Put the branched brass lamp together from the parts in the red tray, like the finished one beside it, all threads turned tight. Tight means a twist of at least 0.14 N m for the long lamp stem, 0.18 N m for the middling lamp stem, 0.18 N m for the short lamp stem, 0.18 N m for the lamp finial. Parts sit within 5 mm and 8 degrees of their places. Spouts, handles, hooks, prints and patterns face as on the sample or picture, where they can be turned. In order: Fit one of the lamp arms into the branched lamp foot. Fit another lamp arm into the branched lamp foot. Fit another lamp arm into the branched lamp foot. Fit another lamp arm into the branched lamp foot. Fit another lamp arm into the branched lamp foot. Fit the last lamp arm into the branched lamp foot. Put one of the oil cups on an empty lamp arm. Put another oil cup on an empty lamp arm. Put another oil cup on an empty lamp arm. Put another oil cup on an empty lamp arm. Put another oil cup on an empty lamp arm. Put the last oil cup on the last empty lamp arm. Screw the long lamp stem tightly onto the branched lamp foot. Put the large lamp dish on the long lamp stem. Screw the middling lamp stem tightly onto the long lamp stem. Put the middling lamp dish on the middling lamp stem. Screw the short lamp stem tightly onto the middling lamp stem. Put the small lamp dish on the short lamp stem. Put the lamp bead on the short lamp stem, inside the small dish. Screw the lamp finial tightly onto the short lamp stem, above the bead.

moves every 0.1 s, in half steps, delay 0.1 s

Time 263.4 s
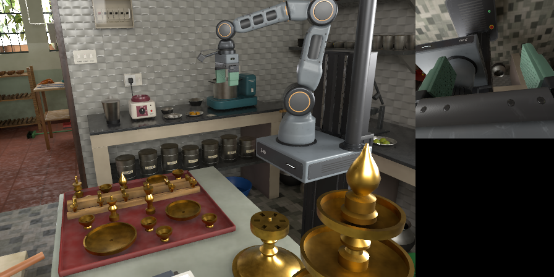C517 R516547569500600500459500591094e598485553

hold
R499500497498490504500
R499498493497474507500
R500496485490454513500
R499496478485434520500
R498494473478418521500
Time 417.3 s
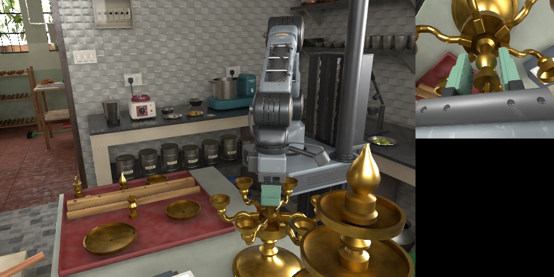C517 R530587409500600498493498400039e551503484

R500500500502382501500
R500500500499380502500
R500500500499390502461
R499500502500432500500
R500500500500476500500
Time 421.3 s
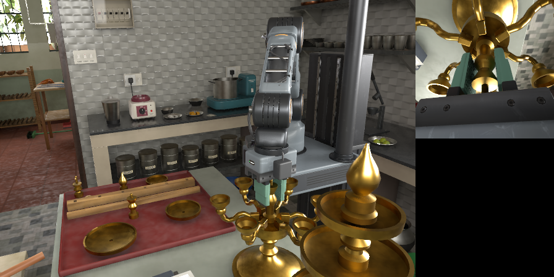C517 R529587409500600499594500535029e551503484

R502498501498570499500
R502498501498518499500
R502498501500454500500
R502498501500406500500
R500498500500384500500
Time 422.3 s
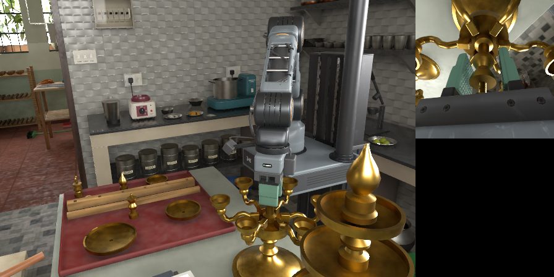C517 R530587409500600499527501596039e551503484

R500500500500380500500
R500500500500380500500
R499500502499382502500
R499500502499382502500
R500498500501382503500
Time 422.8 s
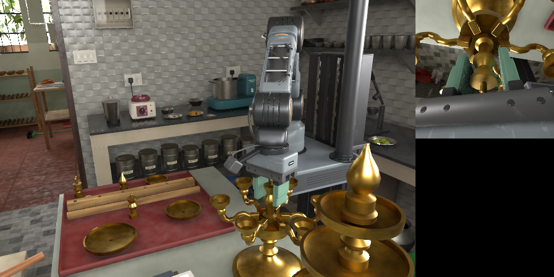C517 R529587409500600498425501567039e551503484

R500500500502382501500
R500500500500380500500
R500500500500382500500
R500500500499382502500
R500500500499382502500
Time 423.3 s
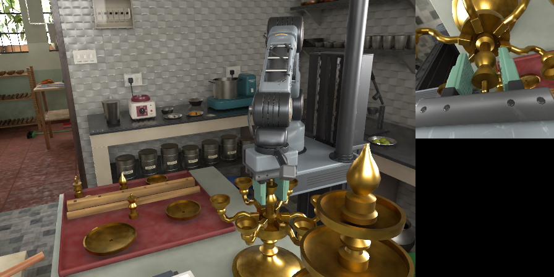C517 R529587409501600499407500463039e551503484

R500498500499380502500
R500498500499380502500
R500500500502382501500
R500500500502382501500
R500500500499382502500
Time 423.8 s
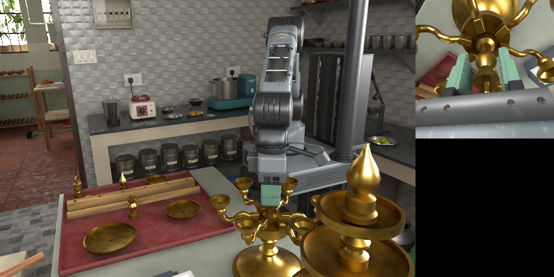C517 R530587409500600499493499400039e551503484

R499500502499382502500
R499500502500382500500
R500500500500390500461
R500500500500432500500
R500500500500474500500
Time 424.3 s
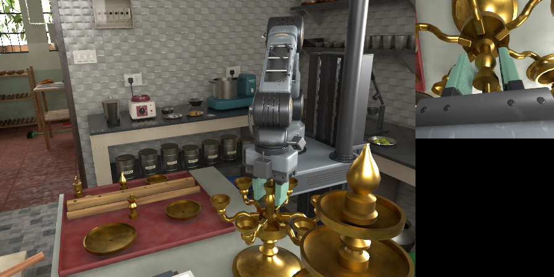C517 R529587409500600499583499444038e551503484

R500500500
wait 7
R499502502
hold
hold
R499502502500550500500
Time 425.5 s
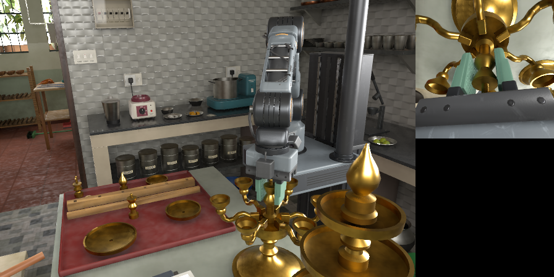C517 R530587409500600499586499448029e551503484

R499502502500600500500
R499502502500618500500
R497502501498620499500
R497502503499620497500
R498502504499620497500
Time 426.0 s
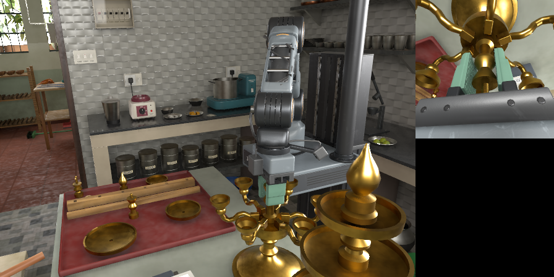C517 R530587409500600499511499401029e551503484

R498502504498620499500
R498502506498620499500
R498502506498620499500
R498502506498620499500
R499502506498620499500
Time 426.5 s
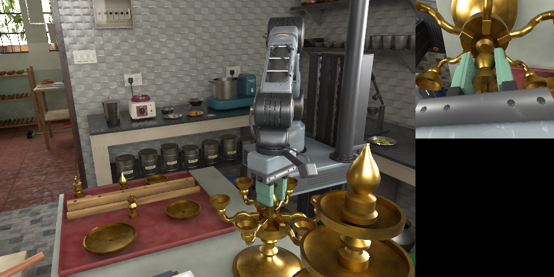C517 R530587408500600499416500446029e551503484

R499502508498620499500
R501502509499622497500
R501502509501622498500
R501502507501620498500
R503502508499620497500
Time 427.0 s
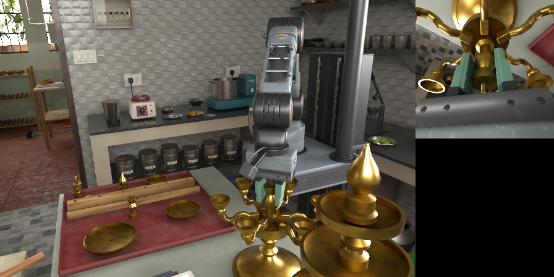C517 R529587408500600499415500553028e551503484

R503502508499620497500
R504502506499620497500
R504502506498620499500
R504502506498620499500
R505502504498620499500
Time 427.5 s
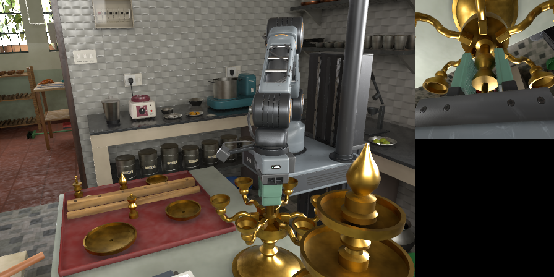C517 R529587409500600499521501598028e551503484

R503502503498620499500
R503502503498620499500
R504502502498620499500
R504502502498620499500
R502502501498610499510
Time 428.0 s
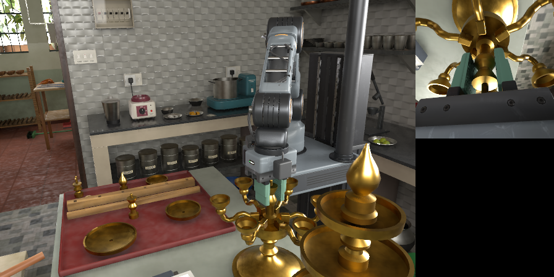C517 R529587409500600499597500524028e551503484

R502502501498570499500
R502502501500520500500
R502502501500456500500
R502502501500406500500
R500500500499384502500
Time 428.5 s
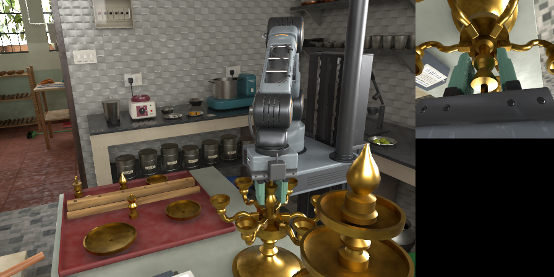C517 R530587409500600499598500518038e551503484

R500500500499382502500
R500500500500382500500
R500500500500380500500
R498500499500380500500
R500498500499382502500
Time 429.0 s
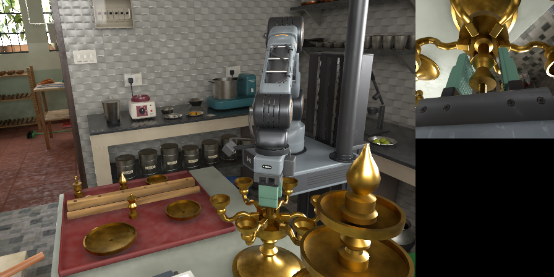C517 R530587409500600499527501596038e551503484

R500498500499382502500
R499500502501382503500
R499500502502382501500
R500500500500380500500
R500500500500382500500
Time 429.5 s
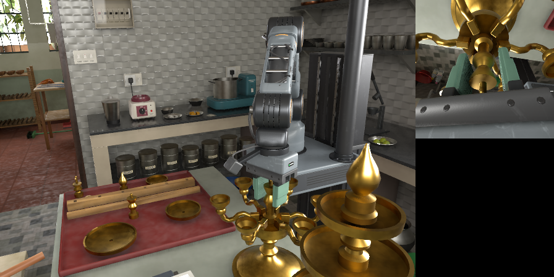C517 R529587409500600499426501567038e551503484

R500500500499382502500
R500500500499382502500
R500500500501382503500
R500500500502382501500
R500500500500380500500
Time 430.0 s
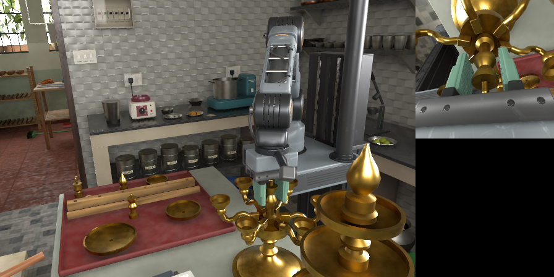C517 R530587409500600499412500453038e551503484

R500500500500382500500
R499500502499382502500
R500500500499380502500
R500498500499382502500
R500500500500382500500
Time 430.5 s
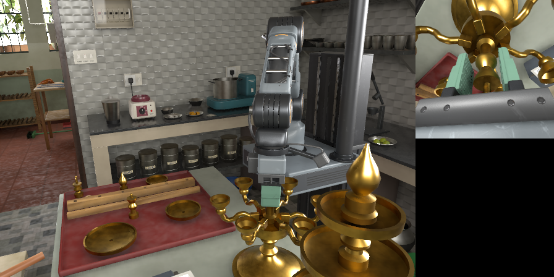C517 R529587409500600499493499400038e551503484

R500500500502382501500
R500500500499380502500
R500500500499390502462
R499500502500432500500
R500500500500476500500
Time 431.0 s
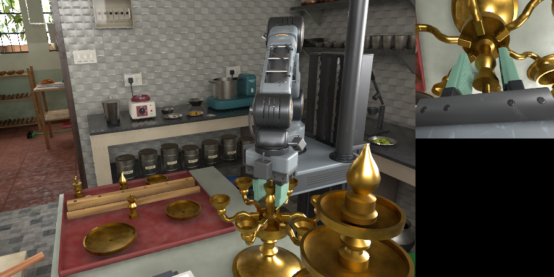C517 R529587409500600499583499444038e551503484

R500500500500496500500
hold
hold
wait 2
R499500502500550500500
R499500502500600500500
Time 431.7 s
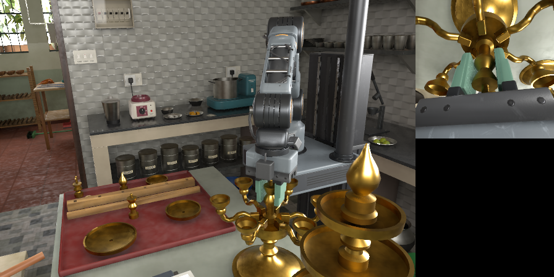C517 R530587409500600499583499444028e551503484

R499500502501618498500
R499500502499618497500
R498500504499620497500
R498500504499620497500
R498500504499620497500
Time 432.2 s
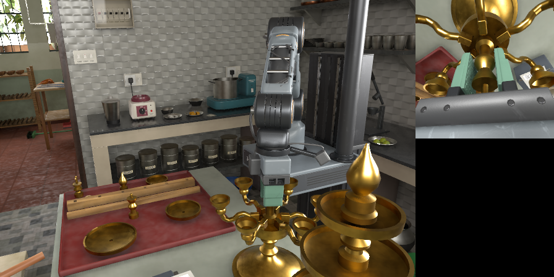C517 R530587409500600499488499401028e551503484

R498500506498620499500
R498500506498620499500
R499500506498620499500
R499500506498620499500
R499500506498620499500
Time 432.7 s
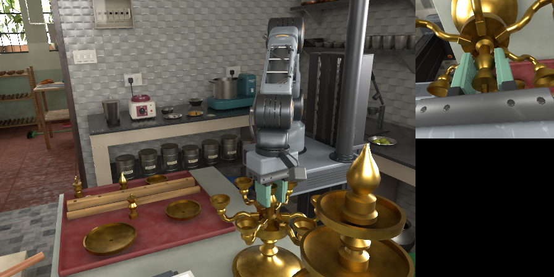C517 R529587408500600499406500467028e551503483

R501500509498620499500
R501500507498620499500
R501500507499620497500
R503500508499620497500
R503500508499620497500
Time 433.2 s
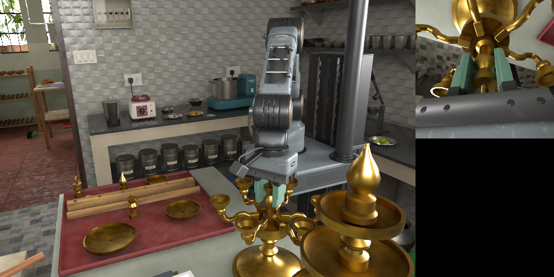C517 R529587408500600499429500570028e551503483

R504500506498620499500
R504500506498620499500
R504500506498620499500
R505500504498620499500
R503500503498620499500
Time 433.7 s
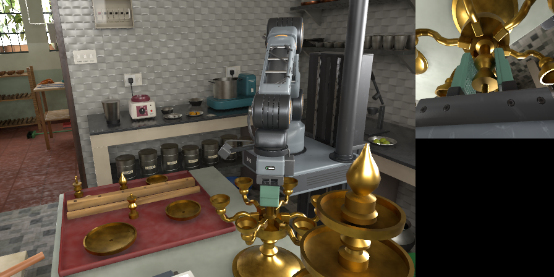C517 R529588409500600500531500595028e551503483

R504500502498620499500
R504500502498620499500
R504500502498620499500
R502500501498612499510
R502500501498570499500
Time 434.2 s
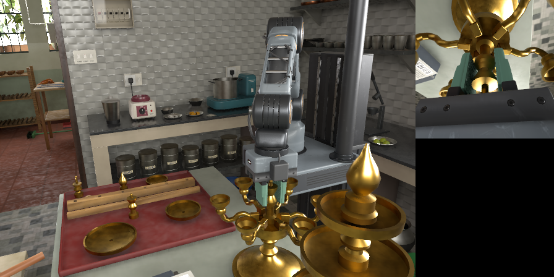C517 R529588409500600499599500514028e551503484

R502500501500518500500
R502500501500460500500
R500498500500416500500
R500498500500398500500
R500500500500394500500
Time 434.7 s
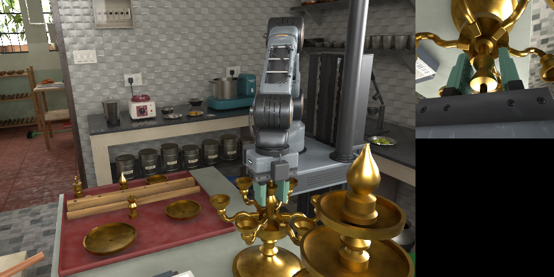C517 R530587409500600499590500543038e551503484

R500500500500394500500
R500500500499394502500
R500500500499394502500
R500500500500394500500
R500500500500394500500
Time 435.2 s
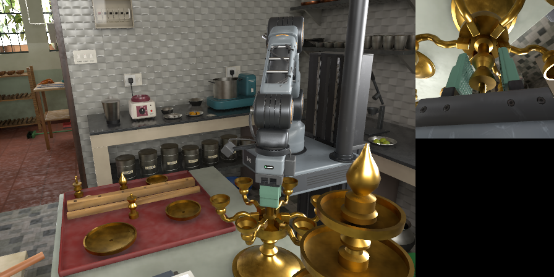C517 R530588409500600499522501598038e551503484

R497500501500394500500
R500500500500394500500
R500500500500394500500
R500500500499394502500
R500500500499394502500
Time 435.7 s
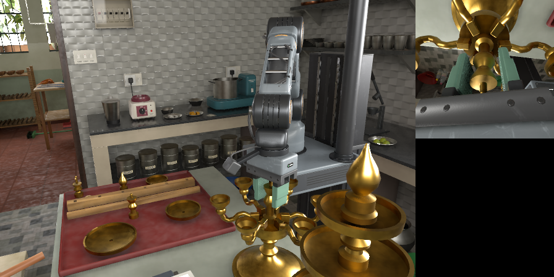C517 R529588409501600499430501571038e551503484

R500500500501394503500
R500500500502402501462
R500500500500438500500
R499500502500478500500
hold
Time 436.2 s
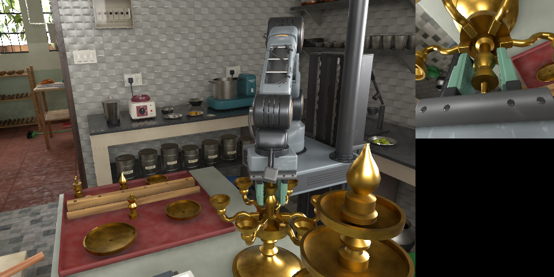C517 R529588409500600499400500502031e551503484

hold
hold
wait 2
R500498500500544500500
R500498500500586500500
R500500500500602500500
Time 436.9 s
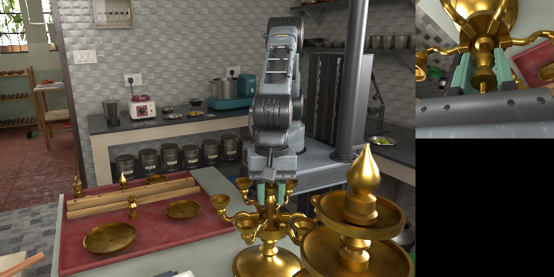C517 R529588409500600499401500515028e551503484

R500500500498604499500
R499498502499604497500
R499498502499604497500
R499498502499604497500
R499498502498604499500
